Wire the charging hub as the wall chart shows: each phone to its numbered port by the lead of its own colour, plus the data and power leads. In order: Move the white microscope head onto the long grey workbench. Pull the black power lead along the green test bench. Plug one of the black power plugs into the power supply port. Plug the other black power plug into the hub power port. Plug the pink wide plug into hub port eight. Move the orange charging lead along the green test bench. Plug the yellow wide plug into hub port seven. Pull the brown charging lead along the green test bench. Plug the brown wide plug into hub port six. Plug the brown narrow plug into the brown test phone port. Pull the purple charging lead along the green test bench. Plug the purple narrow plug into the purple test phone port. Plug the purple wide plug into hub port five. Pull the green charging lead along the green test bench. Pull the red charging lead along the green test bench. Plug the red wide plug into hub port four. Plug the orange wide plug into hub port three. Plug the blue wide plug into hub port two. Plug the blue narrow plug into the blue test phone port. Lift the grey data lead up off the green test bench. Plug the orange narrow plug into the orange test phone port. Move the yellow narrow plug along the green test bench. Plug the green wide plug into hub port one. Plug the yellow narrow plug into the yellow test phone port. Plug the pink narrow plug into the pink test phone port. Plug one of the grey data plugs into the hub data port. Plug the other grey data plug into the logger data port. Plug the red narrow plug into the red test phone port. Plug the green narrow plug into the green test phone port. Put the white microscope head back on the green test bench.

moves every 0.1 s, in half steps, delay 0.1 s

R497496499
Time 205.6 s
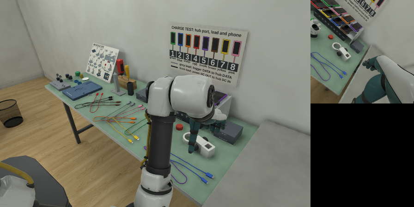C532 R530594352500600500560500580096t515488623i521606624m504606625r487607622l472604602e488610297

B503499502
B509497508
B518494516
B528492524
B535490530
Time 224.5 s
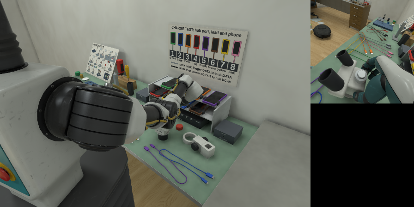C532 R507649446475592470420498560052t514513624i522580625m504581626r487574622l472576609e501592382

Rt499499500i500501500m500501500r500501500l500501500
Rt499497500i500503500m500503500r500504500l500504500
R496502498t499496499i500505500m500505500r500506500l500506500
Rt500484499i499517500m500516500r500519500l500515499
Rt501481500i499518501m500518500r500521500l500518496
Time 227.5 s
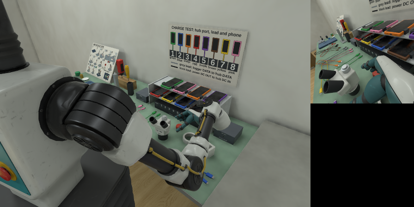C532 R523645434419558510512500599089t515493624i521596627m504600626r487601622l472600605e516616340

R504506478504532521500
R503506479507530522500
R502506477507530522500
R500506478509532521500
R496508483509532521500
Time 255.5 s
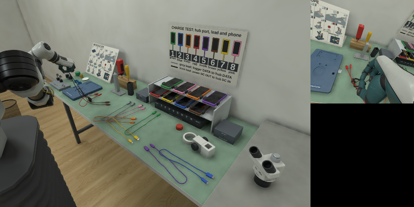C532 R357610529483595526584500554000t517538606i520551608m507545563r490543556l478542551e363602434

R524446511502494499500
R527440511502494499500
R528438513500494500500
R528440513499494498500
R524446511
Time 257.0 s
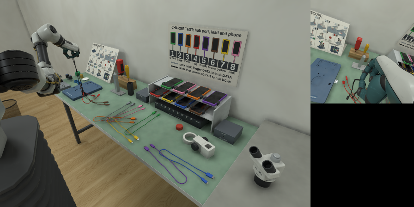C532 R367589534482595524580500560000t517538606i520551608m507545563r490543556l478542551e369592445

hold
R508484502
R517468508500498500500
R526452514500496500500
R533444517500494500500
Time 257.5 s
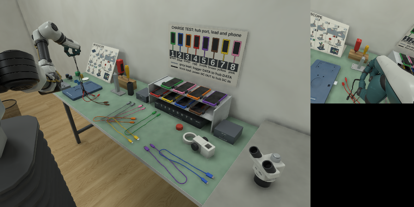C532 R370585536481595524579500561000t517538606i520551608m507545563r490543556l478542551e370590447

R535440517500494500500
R535442517500494500500
R529450514
R519462511503496501500
R509476503
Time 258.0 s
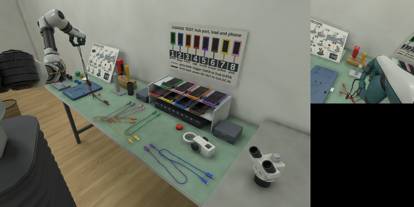C532 R379572541480595523576500565000t517538606i520551608m507545563r490543556l478542551e375580454

hold
hold
hold
hold
hold
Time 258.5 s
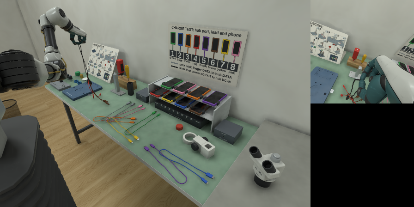C532 R379570542480595524575500566000t517538606i520551608m507545563r490543556l478542551e376578455

R481530496
R472548494
R508478497
R547402502
R515468497500500500500
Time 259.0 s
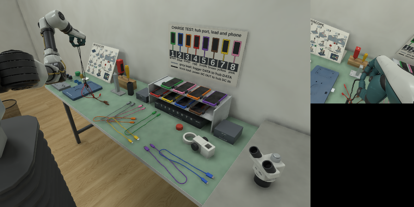C532 R379569542480595524576499566000t517538606i519551608m507545563r490543556l478542551e376580454

R463574491
R482524495
R532422501
R511472498
R463578491
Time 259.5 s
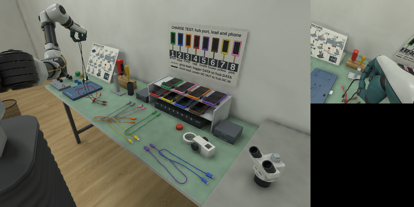C532 R382564542480595524576499565000t517538606i519551608m507545563r490543556l478542551e377575456

R468558492
R506472498
R521450498
R511482495
R501496497
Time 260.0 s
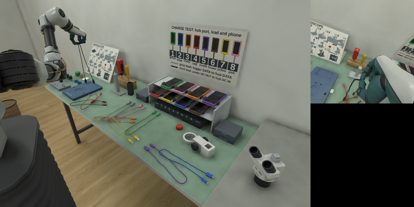C532 R379570542480595523575500566000t517538606i519551608m507545563r490543556l478542551e376578455

hold
hold
hold
R499496496
hold
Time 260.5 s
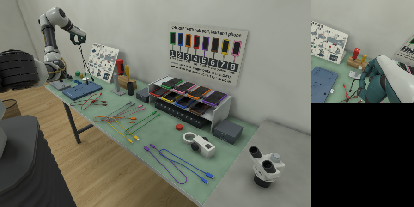C532 R379570542480595523575500566000t517538606i520551608m507545563r490543556l478542551e376578455

hold
hold
hold
hold
B499499496
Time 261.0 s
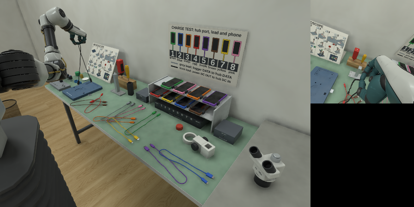C532 R379570542480595523575500566000t517538606i519551608m507545563r490543556l478542551e376578455

B497497486
B494495473
B490493460
B487490448
B485489439
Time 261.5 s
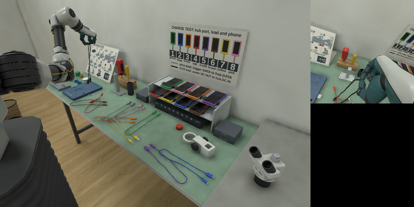C532 R400570537482595525581500558000t517538606i520551608m507545563r490543556l478542551e387578451

B483487431
B482487427
B481487426
B481487427
B483487429
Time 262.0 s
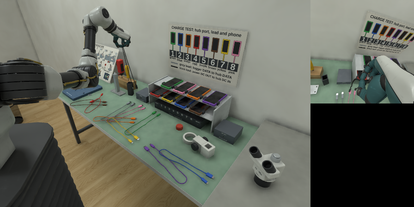C532 R457570512489595529594500535000t517538606i520551608m507545563r490543556l478542551e419578434

B485489437
B487490446
B489492457
B492494469
B496497482
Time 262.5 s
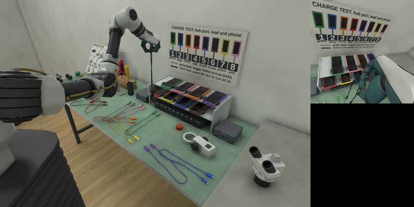C532 R494570483495595531599500515000t517538606i520551608m507545563r490543556l478542551e443578413

hold
hold
hold
hold
hold
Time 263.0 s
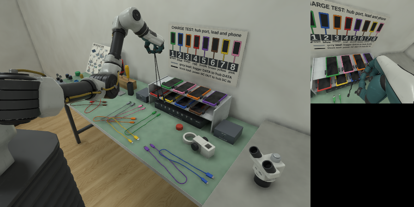C532 R497570481496595530599500513000t517538606i520551608m507545563r490543556l478542551e446578410

hold
hold
hold
hold
hold
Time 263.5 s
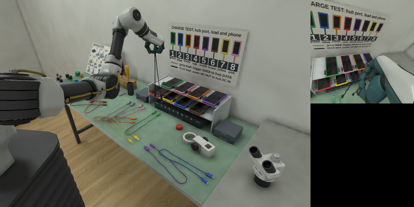C532 R497570480496595530599500513000t517538606i520551608m507545563r490543556l478542551e446578410

hold
R498504497500484500500
R498512497500468500500
R499514498499462498500
R497514499499462498500
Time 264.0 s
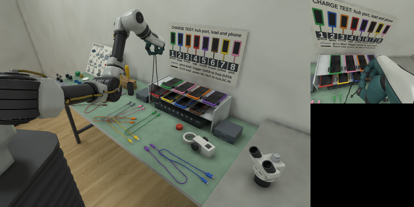C532 R497572480492595529596500527000t517538606i520551608m507545563r490543556l478542551e449580408

R496514498500460500500
R494514499498462501500
R497514499499462498500
R497514499499462498500
R497514499500462500500
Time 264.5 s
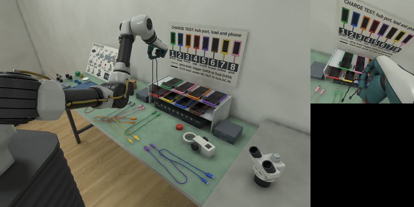C532 R497578481483596523580500560000t517538606i520551608m507545563r490543556l478542551e456584402

R497514499500462500500
R496516498500462500500
R494514499499462498500
R496514501499462498500
R496514501500462500500
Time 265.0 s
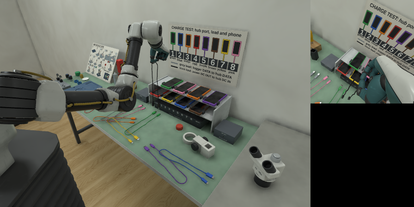C532 R496583481477596514554500584000t517538606i520551608m507545563r490543556l478542551e462585398

R497514499502462499500
R497514499502460499500
R496514498499462498500
R494514499499462498500
R493514500502462499500
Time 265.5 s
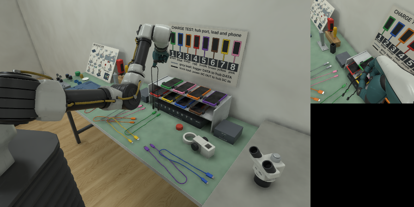C532 R495588481475597505520500598000t517538606i520551608m507545563r490543556l478542551e467582396

R496514501502462499500
R496514501499462498500
R494514499499462498500
R494514499502462499500
R494512499502466499500
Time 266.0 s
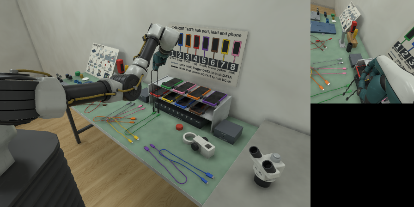C532 R495593481475597496484500599000t517538607i520551608m507545563r490543556l478542551e468574399

R494506499502478499500
hold
hold
hold
hold
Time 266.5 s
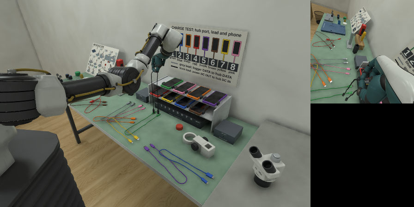C532 R495595481476597493471499596000t517538607i520551608m507545563r490543556l478542551e468568402

hold
R497496495
hold
hold
R497494495
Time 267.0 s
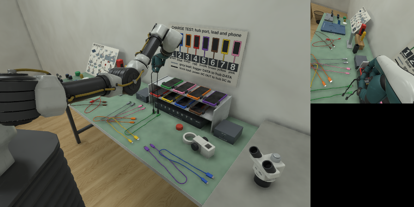C532 R495595481476597493471500596000t517538607i520551608m507545563r490543556l478542551e468569401

hold
hold
hold
R499510488
R503522479
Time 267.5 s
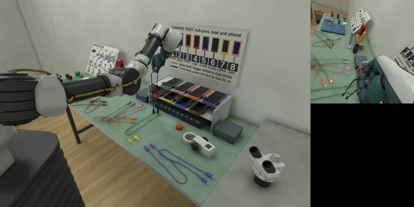C532 R495595481476597493471499596000t517538607i520551608m507545563r490543556l478542551e468569401

R503530472
R503530472
R504534471
R506530469
R507526464
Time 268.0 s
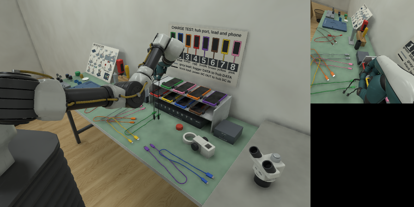C532 R497604474477597493471500596000t517538607i520551608m507545563r490543556l478542551e471579394

R510522457
R511520452
R510518450
R510518450
R512522449
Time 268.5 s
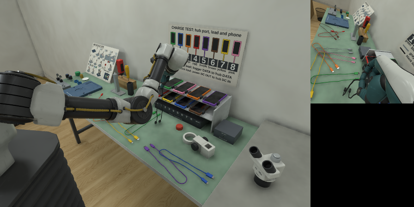C532 R500611462477597494471500596000t517538606i520551608m507545563r490543556l478542551e478588381

R512530449
R514538445
R514542442
R514544445
R514548445
